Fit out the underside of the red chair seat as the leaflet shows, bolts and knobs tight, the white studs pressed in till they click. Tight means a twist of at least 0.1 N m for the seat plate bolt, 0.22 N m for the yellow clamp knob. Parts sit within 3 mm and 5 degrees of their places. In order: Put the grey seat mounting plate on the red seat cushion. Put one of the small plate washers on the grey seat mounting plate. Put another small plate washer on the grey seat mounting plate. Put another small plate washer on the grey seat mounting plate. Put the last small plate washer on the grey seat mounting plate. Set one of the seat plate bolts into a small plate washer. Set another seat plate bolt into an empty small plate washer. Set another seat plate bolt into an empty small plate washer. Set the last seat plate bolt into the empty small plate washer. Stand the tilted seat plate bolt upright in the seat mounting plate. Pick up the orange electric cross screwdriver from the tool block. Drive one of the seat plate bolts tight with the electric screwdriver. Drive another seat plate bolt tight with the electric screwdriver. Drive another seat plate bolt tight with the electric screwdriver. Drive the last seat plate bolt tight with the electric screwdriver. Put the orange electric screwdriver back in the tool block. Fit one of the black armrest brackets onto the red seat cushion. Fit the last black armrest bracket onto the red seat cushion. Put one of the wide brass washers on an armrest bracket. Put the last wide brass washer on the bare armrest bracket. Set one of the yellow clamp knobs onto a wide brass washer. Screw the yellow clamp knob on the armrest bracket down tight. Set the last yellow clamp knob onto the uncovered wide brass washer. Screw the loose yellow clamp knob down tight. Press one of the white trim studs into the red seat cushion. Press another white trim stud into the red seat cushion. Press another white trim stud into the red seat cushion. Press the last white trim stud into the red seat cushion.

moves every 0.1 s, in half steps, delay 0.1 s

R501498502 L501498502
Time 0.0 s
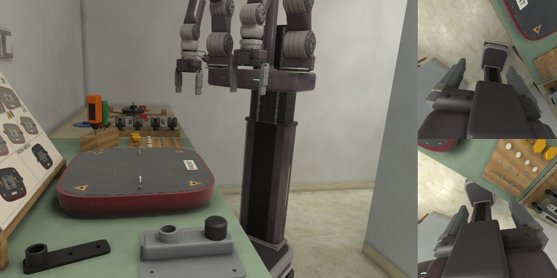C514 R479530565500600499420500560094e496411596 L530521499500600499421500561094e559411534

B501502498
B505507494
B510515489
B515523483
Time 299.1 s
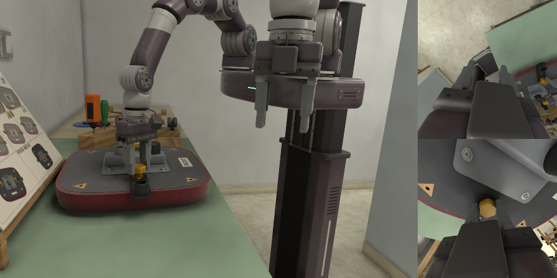C514 R455571440500600499561501579039e481457475 L528524372500600499407500537058e546411411

hold
hold
R502494503
R501476504
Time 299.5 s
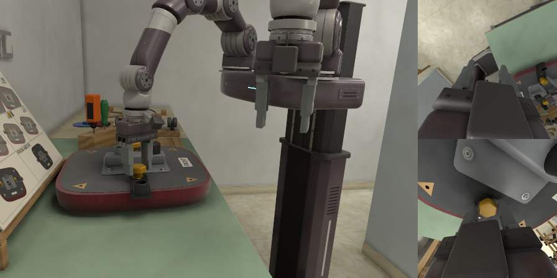C514 R455571440500600500560501580050e481457475 L528524372500600499407500537058e546411411

R500456510
R496442541500502500500
R489438577500504500500
R487450607500506500500
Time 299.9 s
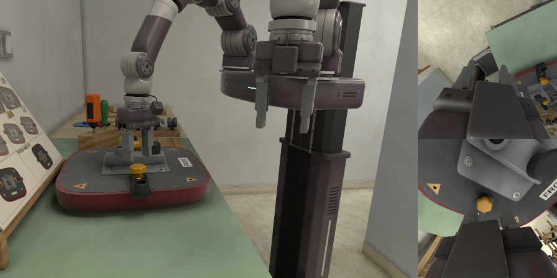C514 R454559448499600499561501579050e481445481 L529524372500600499407500537058e546411411

R486468625500506500500
R483484632502506499500
R482498633502506499493
R482508633502506499500
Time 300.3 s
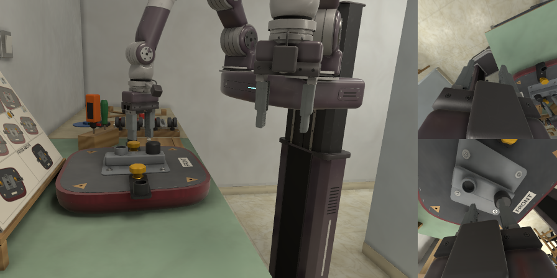C514 R451555471499600498564502577050e479437493 L528524372500600499407500537058e546411411

R485512633503506500493
R485516633503506500500
R485518633503506500495
R483520635501506502500
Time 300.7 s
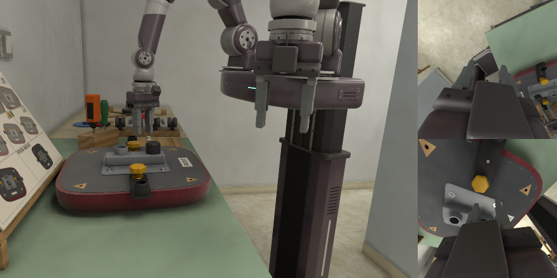C514 R446558503500600499568501573030e471435513 L528524372500600499407500537058e546411410

R485520633501506502500
R482522633503506500500
R483526632503506500500
R485536628503506500500
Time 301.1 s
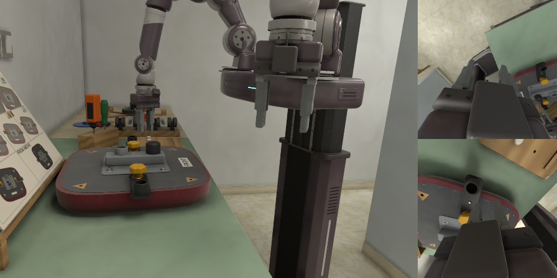C514 R443562527499600499571501571030e467438527 L528524372500600499407500537058e546411410

R486546625
R486548612503504500500
R489548597
R494540571503504500500
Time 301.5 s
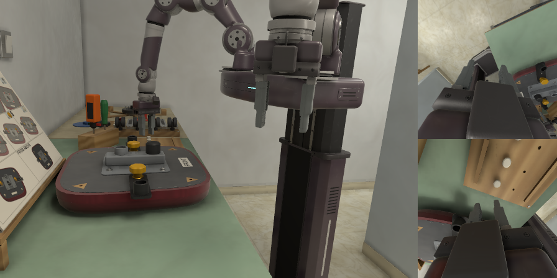C514 R439572552500600499573501568030e462447546 L528524372500600499407500537058e546411410

R498532542
R499522518
R502514506
hold
